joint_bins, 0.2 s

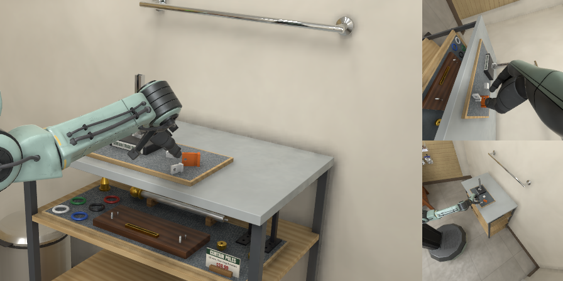R joints -7 0 102 47 -61 -104, 585 205 80, 66 15 -74, -4 99 16, 8, tips 19 37 149, 21 75 150, 8 52 90, -14 49 80. Torso joints 686. Camera -107 -873 551, 56 76 -33, 81 -58 5

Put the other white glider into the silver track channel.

127 129 123 130 132 124 19 128 128 128 128 128 128 128 128 128 128 128 128 128
